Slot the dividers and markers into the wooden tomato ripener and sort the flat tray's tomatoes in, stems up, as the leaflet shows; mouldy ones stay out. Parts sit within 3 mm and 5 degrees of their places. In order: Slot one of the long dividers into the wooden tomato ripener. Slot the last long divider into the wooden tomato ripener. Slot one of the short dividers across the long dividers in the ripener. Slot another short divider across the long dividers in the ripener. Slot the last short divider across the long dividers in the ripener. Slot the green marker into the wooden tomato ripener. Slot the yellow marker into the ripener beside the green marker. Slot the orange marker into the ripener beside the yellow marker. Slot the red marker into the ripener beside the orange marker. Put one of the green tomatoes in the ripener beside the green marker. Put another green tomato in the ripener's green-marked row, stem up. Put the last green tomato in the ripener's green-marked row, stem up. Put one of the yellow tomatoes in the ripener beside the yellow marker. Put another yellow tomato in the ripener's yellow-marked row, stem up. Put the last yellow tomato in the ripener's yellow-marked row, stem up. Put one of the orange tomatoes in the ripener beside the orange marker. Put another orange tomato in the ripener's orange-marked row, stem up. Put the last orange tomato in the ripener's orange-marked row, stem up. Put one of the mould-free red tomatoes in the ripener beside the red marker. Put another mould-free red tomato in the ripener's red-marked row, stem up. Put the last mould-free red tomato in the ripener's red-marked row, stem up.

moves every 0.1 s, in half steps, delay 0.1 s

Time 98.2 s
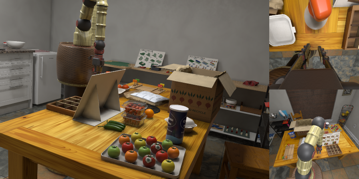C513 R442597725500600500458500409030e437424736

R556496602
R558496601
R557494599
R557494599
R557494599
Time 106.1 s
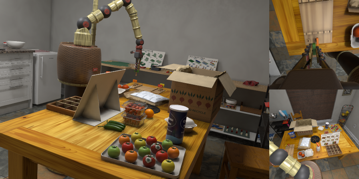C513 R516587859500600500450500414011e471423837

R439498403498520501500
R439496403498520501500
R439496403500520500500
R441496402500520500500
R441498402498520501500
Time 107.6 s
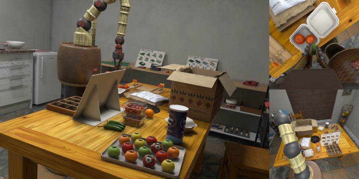C513 R470587781500600500411500454011e464413779

R442500404498520501500
R442500404498520501500
R442498404498520501500
R444498403498520501500
R444498403498520501500
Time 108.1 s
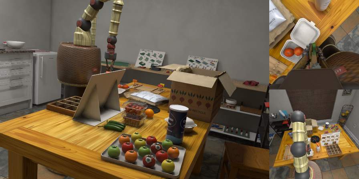C513 R455587755500600501404500471011e451413753

R446498402498520501500
R446498402497520499500
R448498401498520501500
R448498401498520501500
R448496398498520501500
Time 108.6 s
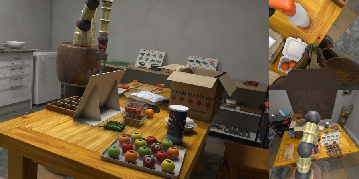C513 R440587729500600500401500489011e433414735

R449498400497520499500
R454496396500522500500
R461494392500522500500
R482496389498520501500
R504498389496520502500
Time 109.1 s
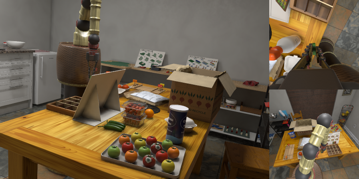C513 R428587702501600501400500509011e418417724

R527496391498520501500
R540496394498520501500
R547498399498520501500
R550496402497520499500
R554496405497520499500
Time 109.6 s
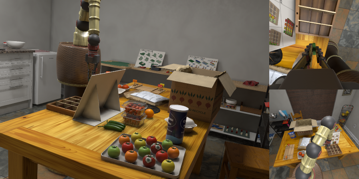C513 R436587674499600501404499527011e420425717

R557500408497520499500
R555516420497516499500
R546534433497514499500
R530552457
R517558476
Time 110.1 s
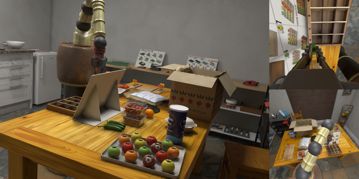C513 R450592651499600500409499542011e427440709

R505548493
R501530502
R500512504
hold
hold
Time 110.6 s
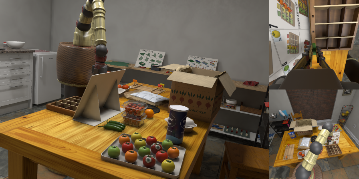C513 R451602649500600499409500542011e428447706

hold
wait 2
R500496504
hold
R500496504
hold
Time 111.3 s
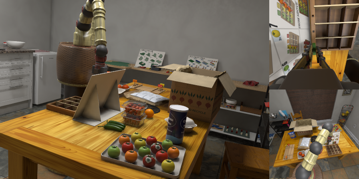C513 R452602650500600500409500541011e428447706

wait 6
R500504504500502500500
R502510504
R502512504
R501506502
R499506503
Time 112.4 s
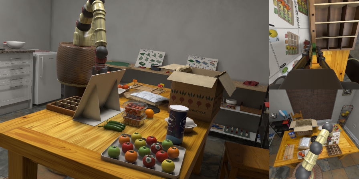C513 R452605650500600500409500542011e429449705

R497506504
R497508504
R499508503
R501506502
hold
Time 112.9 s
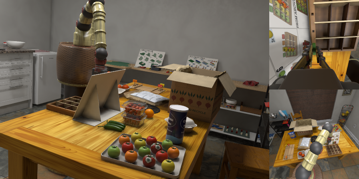C513 R452608650500600500409500542011e429451704

hold
R499494503
hold
R499500503499500498500
R499508503
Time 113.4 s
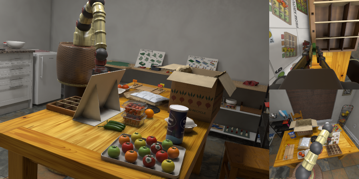C513 R452608650500600500409500542011e429451704

R499510503
R501508502
R501506502
R500504504500500500519
hold
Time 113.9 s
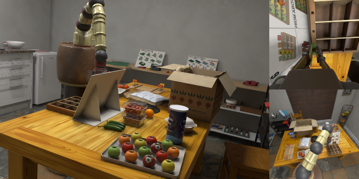C513 R452611650500600500409500542011e429454703

hold
hold
R499498503
hold
hold
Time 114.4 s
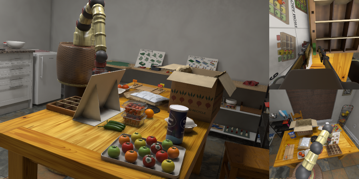C513 R452611650500600500409500542030e429454703

hold
hold
R500476504
R501452506
R507424510497498499500
R511408519500496500500
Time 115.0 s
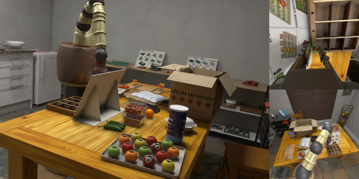C513 R452605650500600500409500542030e429447706

R520398532500490500500
R529400546500482500500
R537406558501480502500
R542412564503480501500
R547418570503478501500
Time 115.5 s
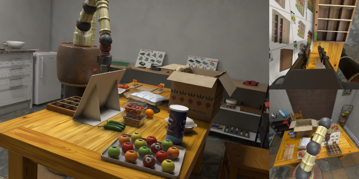C513 R459580661500600498405501530030e430426721

R550426576503478501500
R553436581502480499500
R554444585502480499500
R559454589502480499500
R562464592501480502500
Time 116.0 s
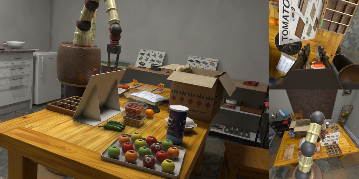C513 R473564681500600499401501512030e435412738

R562476596501478502500
R564484596502478499500
R562494596502480499500
R562498596502480499500
R562504596502480499500
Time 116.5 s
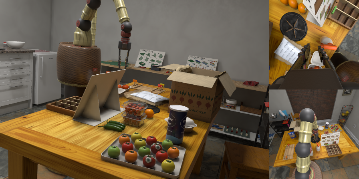C513 R491560706500600499400499493030e444407752

R563506594502480499500
R561510595502478499500
R561512595502478499500
R561514595504480498500
R561516593504480498500
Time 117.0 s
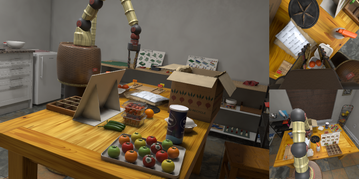C513 R508562731499600499404499474030e454409765

R561518593501480497500
R562520590501480497500
R560522591502480499500
R560526591502480499500
R560526591502480499500
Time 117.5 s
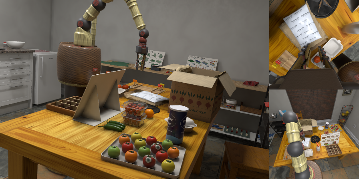C513 R525568756499600499410499457030e466415777

R560528591501478497500
R559526589503478496500
R559526589504480498500
R559526589502480499500
R560528591501480497500
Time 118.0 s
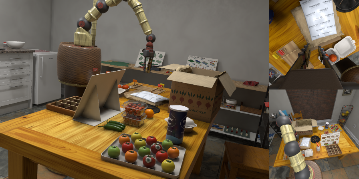C513 R541576780499600500420499440030e478425790

R560528591501480497500
R561526588501480497500
R561524588502480499500
R561524588502480499500
R559526589501478497500
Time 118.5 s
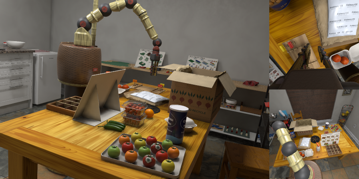C513 R558584804499600499432499426030e487439804

R559528589501478497500
R560526591501480497500
R560524591503480496500
R559526589503480496500
R557526586501480497500
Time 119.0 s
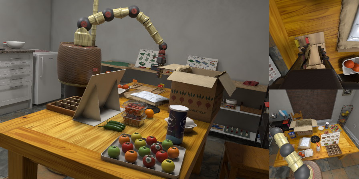C513 R575592829500600499448499415030e494458818

R549530574502484499500
R538534559502488499500
R521532534
R507524514
R500510500
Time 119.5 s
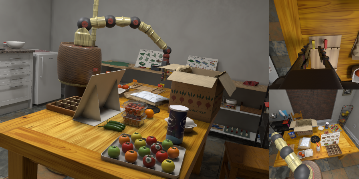C513 R586601844499600499457499410030e497476825

R497500499501500497500
hold
R496496500
hold
hold
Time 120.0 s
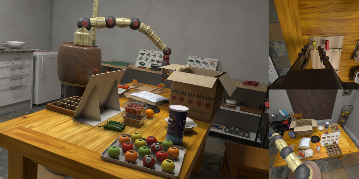C513 R586602845500600500457500410030e498477825

R494494496
R493494495
hold
hold
hold
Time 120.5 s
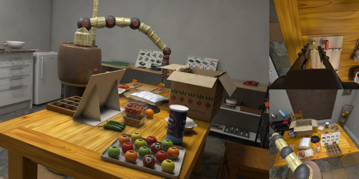C513 R586602844500600500457500410030e497476825

R497510499
R496524497
R495538498500498500500
R496540497
R495532498
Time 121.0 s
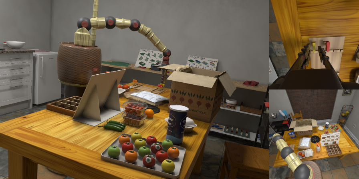C513 R586609844500600500458500409030e498483825

R495520498
hold
R496498500
hold
R497496499500500500470
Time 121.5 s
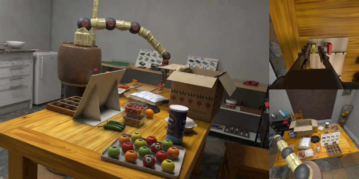C513 R586613844500600500458500409030e498486825

hold
hold
hold
hold
hold
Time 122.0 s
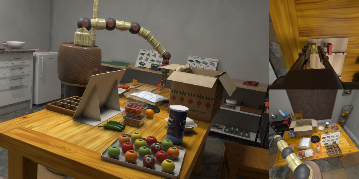C513 R586613844500600500458500409021e498486825

hold
hold
hold
hold
hold
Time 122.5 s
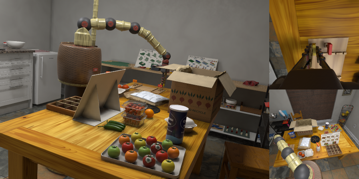C513 R586613844500600500458500409011e498486825

hold
R496476500
R496452500
R497420499
R494402496
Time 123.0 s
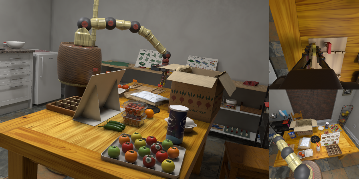C513 R586607844500600500458500409011e498478825

R485396483500502500500
R472406465500506500500
R457430439501512502500
R445450418499516503500
R435464407499520503500
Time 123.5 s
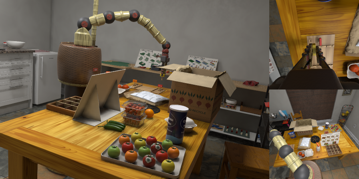C513 R579585835501600500453501412011e492453818

R435466407499520503500
R435468407499520503500
R435468407498520501500
R435468407500520500500
R432468406501518502500
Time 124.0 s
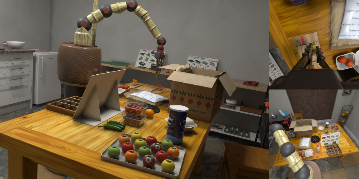C513 R563578810501600500437501422011e484434804

R434468405499518503500
R434470405498520501500
R435468407498520501500
R435468407499520503500
R437468406499518503500
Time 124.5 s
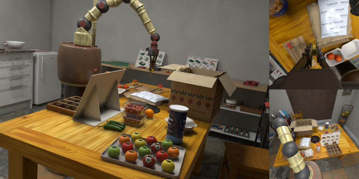C513 R546570785501600500425501434011e473421790

R437470406498518501500
R435470407498520501500
R435468407498520501500
R435468407498520501500
R437468406499520503500
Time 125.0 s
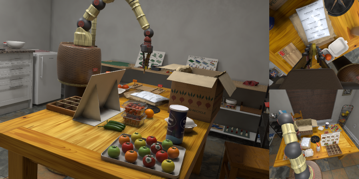C513 R529563760501600500414501449011e461412778

R437470406499520503500
R436470404498518501500
R434474405498518501500
R434474405498520501500
R434476405499520503500
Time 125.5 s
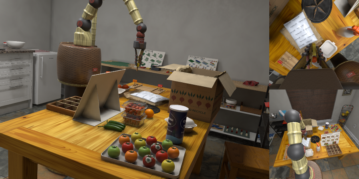C513 R512556735501600500406501465011e450407767

R436478404498520501500
R435482403498518501500
R435484403498518501500
R435484403498520501500
R435486403498520501500
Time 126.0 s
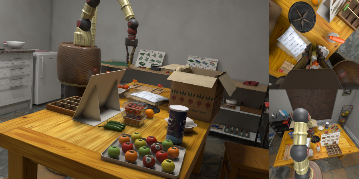C513 R495552710501600500402501482011e439405755

R435490403498520501500
R435494403498520501500
R435498403499518503500
R436504404499518503500
R436510404498520501500
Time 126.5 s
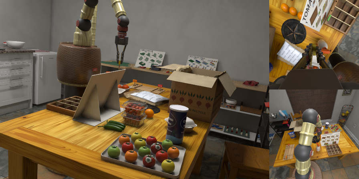C513 R478551684500600500400500500011e431409743

R437518406497520499500
R438528408497520499500
R439538412498518501500
R444548416496518502500
R446556422496520502500
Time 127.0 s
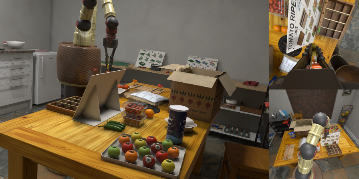C513 R461559660501600501402500518011e425419726

R449566427498520501500
R453574430498520501500
R458582436497520499500
R462586445496518500500
R471586459496514500500
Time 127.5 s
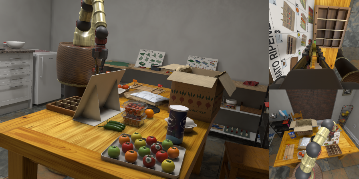C513 R449578640500600501407500536011e421438710

R480584472496512500500
R488578484
R494570492498502501500
R498552496
R500534500
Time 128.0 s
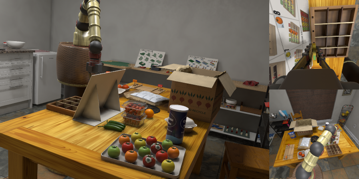C513 R444600634500600500409500542011e421454703

R501514502
hold
hold
hold
hold
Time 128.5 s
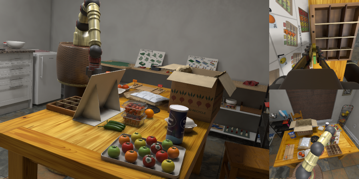C513 R444603634500600499409500542011e422456702

hold
R500498504
R503498505
hold
R501496506
hold
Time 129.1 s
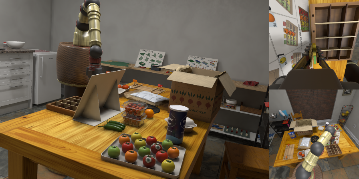C513 R445603634500600500409500542011e422456702

hold
hold
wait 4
R498500501
R497504499
R498508501
